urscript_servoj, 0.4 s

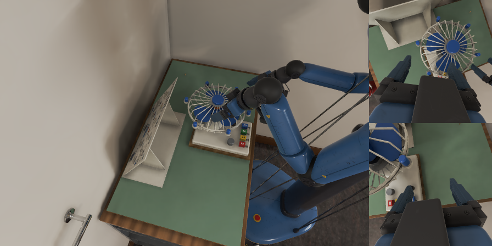R joints 1 -40 134 0 -55 0, 342 -219 1006, 65 -1 -76, -1 -100 0, 94. L joints -22 3 138 4 -109 -5, 444 49 1161, 46 -26 -85, -50 -87 0, 94. Torso joints 826. Base. Camera 455 570 1806, 14 -55 -82, -97 -25 0
servoj([0.0116, -0.6904, 2.3465, -0.0037, -0.9528, 0.0036]) # right
rq_move(0) # right
servoj([-0.3920, 0.0443, 2.4082, 0.0718, -1.8999, -0.0885]) # left
rq_move(0) # left
set_torso([0.826])
set_base([0.000, 0.000, 0.0000])

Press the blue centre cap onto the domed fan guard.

halt
